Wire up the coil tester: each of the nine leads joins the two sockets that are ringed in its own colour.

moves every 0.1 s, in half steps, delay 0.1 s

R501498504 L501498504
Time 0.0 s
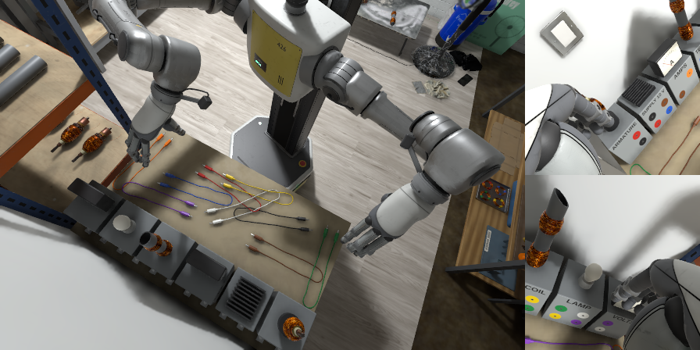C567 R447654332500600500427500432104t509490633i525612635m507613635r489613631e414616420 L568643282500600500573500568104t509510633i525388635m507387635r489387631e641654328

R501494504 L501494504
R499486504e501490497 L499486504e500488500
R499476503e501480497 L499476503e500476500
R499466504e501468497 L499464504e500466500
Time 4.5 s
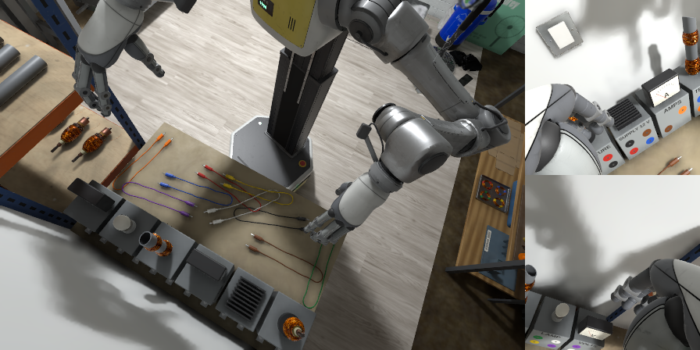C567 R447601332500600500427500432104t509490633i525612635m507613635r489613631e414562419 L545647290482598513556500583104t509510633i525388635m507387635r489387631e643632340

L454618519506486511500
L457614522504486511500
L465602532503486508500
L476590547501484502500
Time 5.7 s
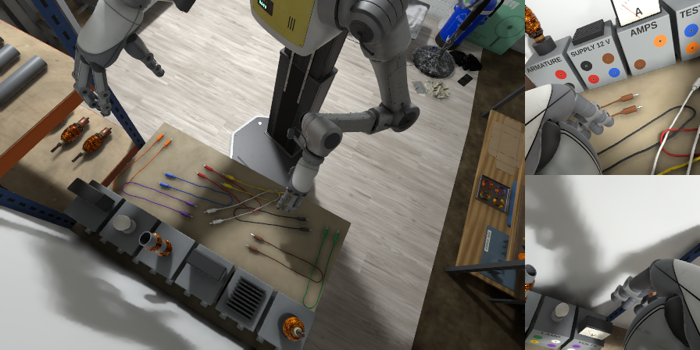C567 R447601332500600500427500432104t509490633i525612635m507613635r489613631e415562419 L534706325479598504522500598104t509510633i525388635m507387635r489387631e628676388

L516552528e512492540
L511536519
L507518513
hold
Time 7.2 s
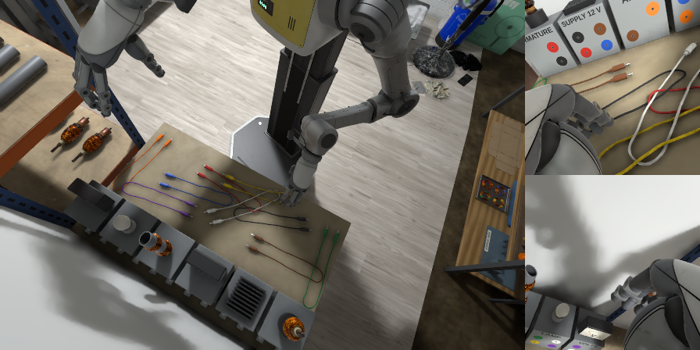C567 R448601332500600500427500432104t509490633i525612635m507613635r489613631e415562419 L538719332480598504520500598104t509510633i525388635m507387635r489387631e630675399

B497530515
L508500497 B496539520
B494547525
B493554529
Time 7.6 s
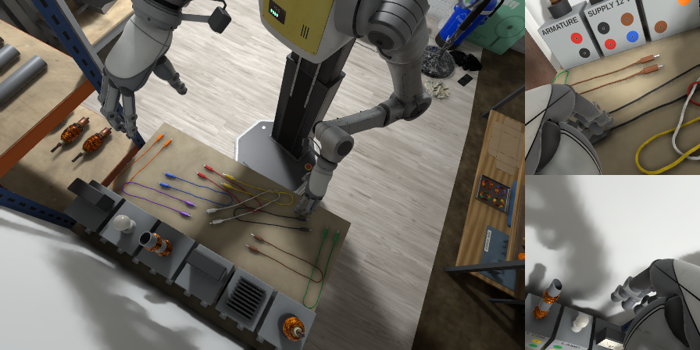C567 R463601319500600500430500428104t509490633i525612635m507613635r489613631e424562407 L553719323480598503516500599104t509510633i525388635m507387635r489387631e640675396

B493560532
B492564534
B491567535
B491567535
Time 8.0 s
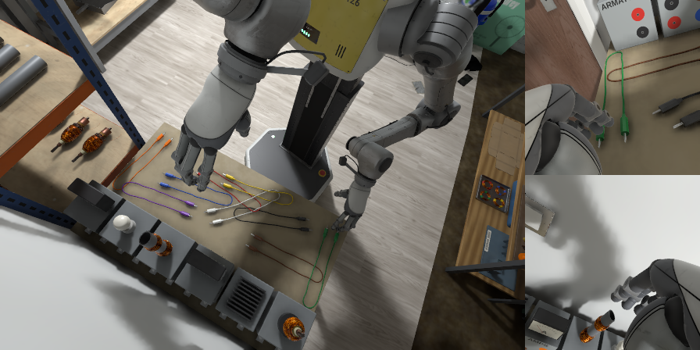C567 R495601296500600500437500422104t509490633i525612635m507613635r489613631e447562381 L585719309479598501507500600104t509510633i525388635m507387635r489387631e663675389

B492567535
B492564534
B493560532
B493553529
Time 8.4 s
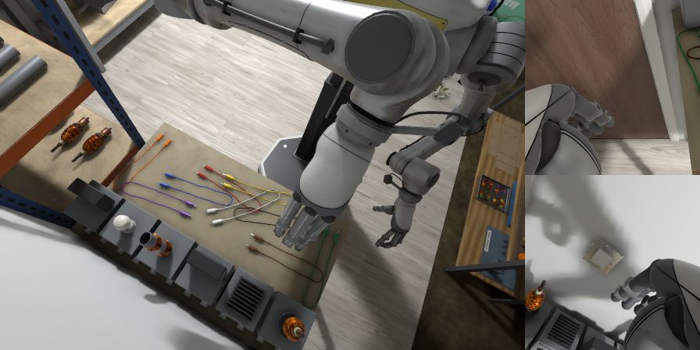C567 R532601275500600500445500416104t509490633i525612635m507613635r489613631e476562355 L620719297479598500497500600104t509510633i525388635m506387635r489387631e690675385

B495547525
B496538520
B497529515
B498519510
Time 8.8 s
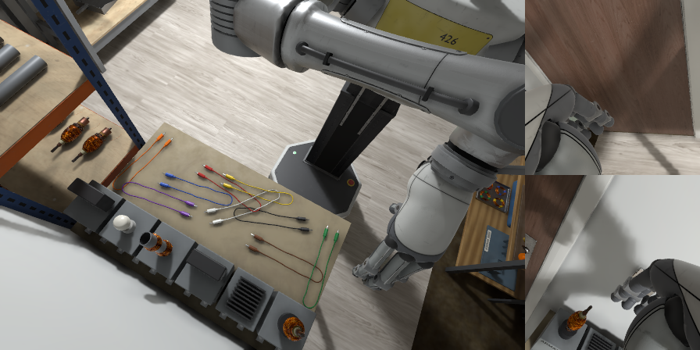C567 R558601263500600500451500413104t509490633i525612635m507613635r489613631e497562338 L644719291479598498490500600104t509510633i525388635m506387635r489387631e709675383

hold
hold
hold
hold
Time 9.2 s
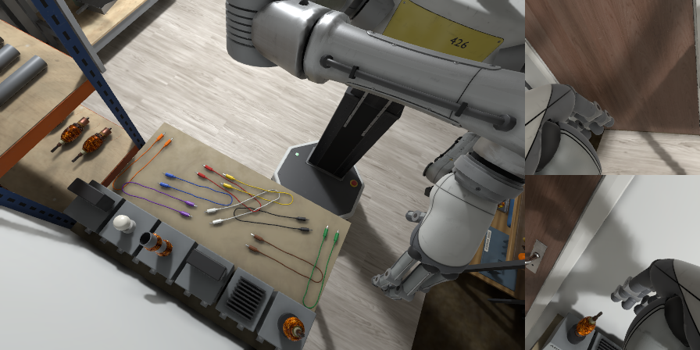C567 R562601261500600500452500412104t509490633i525612635m507613635r489613631e503562334 L648719290479598498489500599104t509510633i525388635m507387635r489387631e714675382

hold
hold
hold
R503502503498500494500
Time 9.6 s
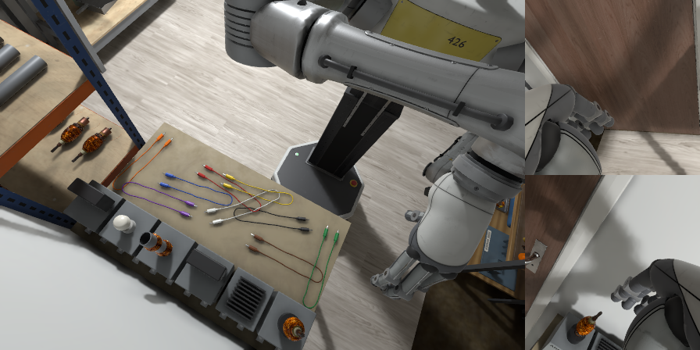C567 R562601261500600500452500412104t509490633i525612635m507613635r489613631e504562334 L648719290479598498489500599104t509510633i525388635m506387635r489387631e714675382

R510508505497502486500
R525516504498502475500e489522500
R542524504498504465500e489528498
R557526505498506452500e483538500
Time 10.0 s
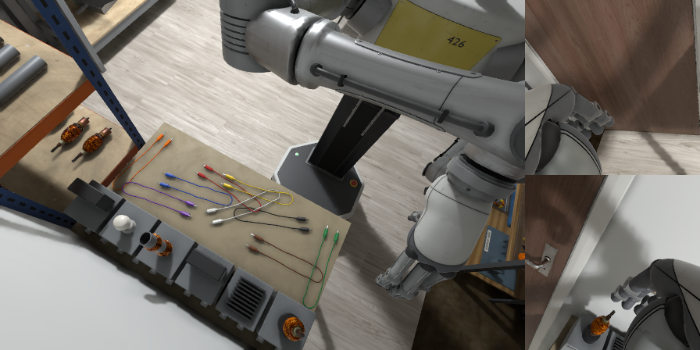C567 R566603261512599499451505413104t509490633i525612635m507613635r489613631e502565334 L648719290479598498489500599104t509510633i525388635m507387635r489387631e714675382

R569524509499510439500e480550498
R579518514502512427500e472562504 L499498503
R585506519508518414500e472572504
R585494525515522404500e467580509
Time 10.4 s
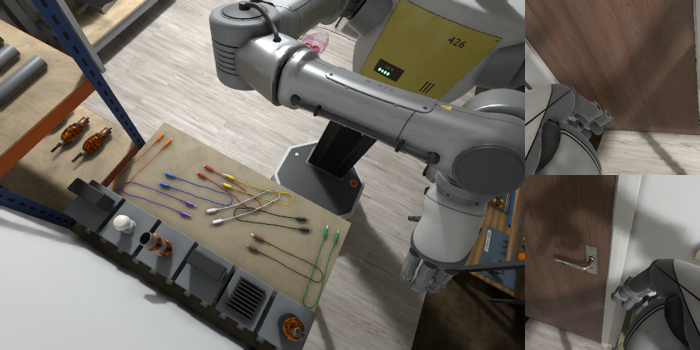C567 R583607262553585497452527417104t509490633i525612635m507613635r489613631e499574334 L648719290479598498489500599104t509510633i525388635m507387635r489387631e714675382

R581474526523528392500e467586514
R571454528533532382500e466596518
R552432526544536374500e466606525
R523416522555536368500e470610530
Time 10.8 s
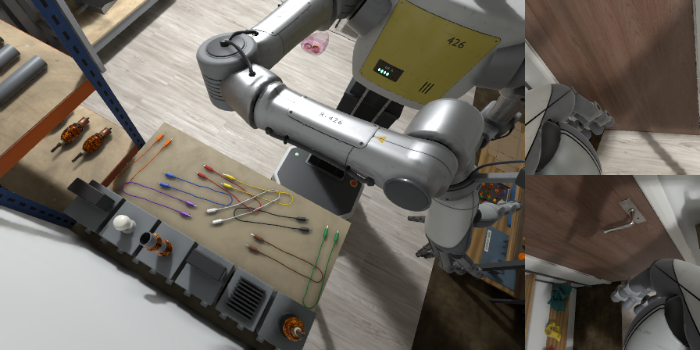C567 R601599267596526490474571434104t509490633i525612635m507613635r489613631e493590336 L648719290479598498489500599104t509510633i525388635m507387635r489387631e714675382

R488408515567534360500e473616537
R450406503578532354500e476618545
R410416492584528349500e480618552
R375436483589524343500e485624560
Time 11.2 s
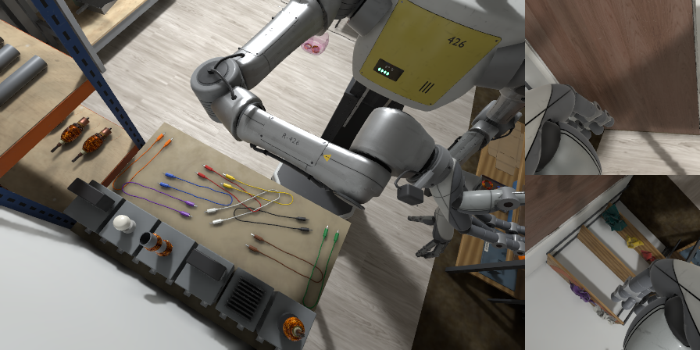C567 R596577267574447458546585475104t509490633i525612635m506613635r489613631e487610343 L648719290479598498489500599104t509510633i525388635m507387635r489387631e714675382

R343466477589520339500
R322500476586516336500
R306538480582512335500e505624579
R303574489573512334500e510616583
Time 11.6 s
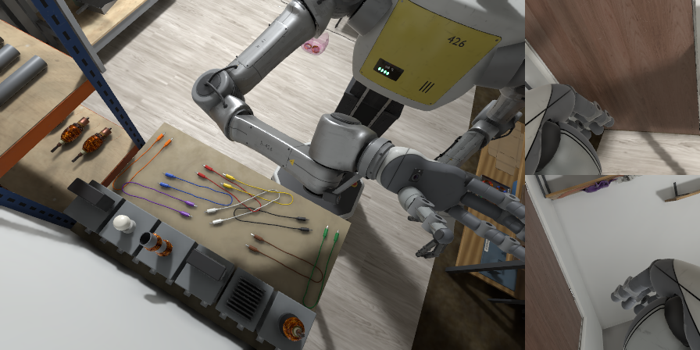C567 R561573260497448414600501495104t509490633i525612635m506613635r489613631e483632356 L648719290479598498489500599104t509510633i525388635m507387635r489387631e714675382

R306606503564516333500e514606586
R318634518554522336500e519596589
R330656535546530344500e521586590
R349666553538536355500e523574589
